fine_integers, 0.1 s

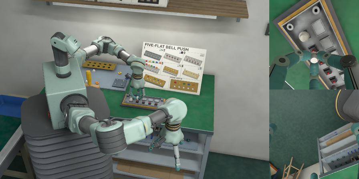R 383 -438 276, 0 0 -100, 0 100 0, 142, tips 0 -82 147, 71 41 147, -71 41 147. L 456 221 58, 0 0 -100, 49 87 0, 14, tips 0 15 146, 13 -7 146, -13 -7 146. Base. Camera -16 -1226 1254, 24 76 -60, 96 -30 0
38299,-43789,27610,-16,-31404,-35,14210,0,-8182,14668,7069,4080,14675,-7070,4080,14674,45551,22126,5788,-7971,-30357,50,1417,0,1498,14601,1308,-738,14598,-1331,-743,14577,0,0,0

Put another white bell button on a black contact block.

38319,-43805,27606,-17,-31414,-22,14210,0,-8180,14669,7068,4079,14675,-7068,4079,14675,45472,22154,5275,-7981,-30387,9,0,0,1276,14499,953,-574,14413,-1048,-573,14431,6,-6,-6
